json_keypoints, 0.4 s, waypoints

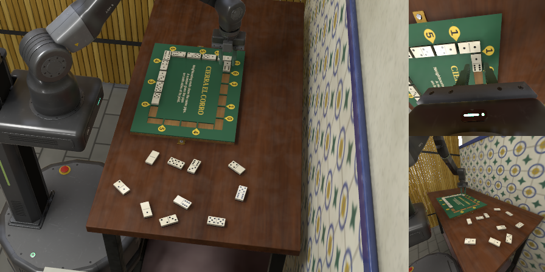R 554 343 47, 0 0 -100, 100 0 0, 32. Base. Camera 658 -1175 1373, -8 66 -75, 99 13 1
{"arm": {"points": [555.1, 343.2, 167.3, 528.4, 342.8, 47.4, 580.6, 343.0, 47.1]}, "base": [0.0, 0.0, 0.000]}

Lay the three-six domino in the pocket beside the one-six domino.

{"arm": {"points": [546.7, 270.7, 202.7, 520.2, 270.7, 82.8, 572.4, 270.4, 82.6]}}
